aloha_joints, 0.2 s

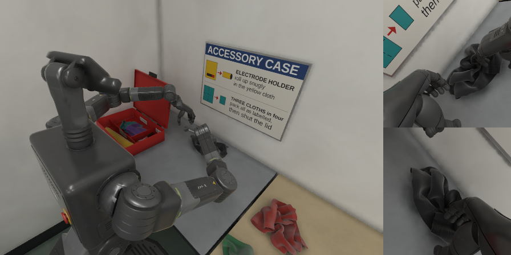R joints 68 12 -69 73 37 -68 44, 610 7 851, 0 0 -100, 97 25 0, 55, tips 15 12 125, 21 81 125, 4 82 125, -13 83 121, -27 85 109. L joints 91 38 -84 81 76 -62 21, 613 171 962, -5 2 -100, -91 41 6, 60, tips 15 -9 124, 21 -84 125, 4 -84 125, -12 -84 122, -28 -87 109. Torso joints 276. Base. Camera -92 -469 1559, 64 54 -55, 67 -74 5
[1.584, 0.669, -1.474, 1.411, 1.329, -1.079, 0.361, 0.62, 0.015, -0.009, 0.124, 0.021, -0.084, 0.125, 0.004, -0.084, 0.125, -0.012, -0.084, 0.122, -0.028, -0.087, 0.109, 1.189, 0.205, -1.210, 1.273, 0.641, -1.193, 0.771, 0.57, 0.015, 0.012, 0.125, 0.021, 0.081, 0.125, 0.004, 0.082, 0.125, -0.013, 0.083, 0.121, -0.027, 0.085, 0.109, 0.276, 0.000, 0.000, 0.000]

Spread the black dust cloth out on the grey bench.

[1.584, 0.669, -1.474, 1.411, 1.329, -1.079, 0.361, 0.62, 0.015, -0.009, 0.124, 0.021, -0.084, 0.125, 0.004, -0.084, 0.125, -0.012, -0.084, 0.122, -0.028, -0.086, 0.109, 1.178, 0.205, -1.209, 1.264, 0.639, -1.177, 0.770, 0.57, 0.015, 0.011, 0.125, 0.021, 0.082, 0.125, 0.004, 0.082, 0.125, -0.013, 0.083, 0.121, -0.027, 0.085, 0.109, 0.276, 0.000, 0.000, 0.000]
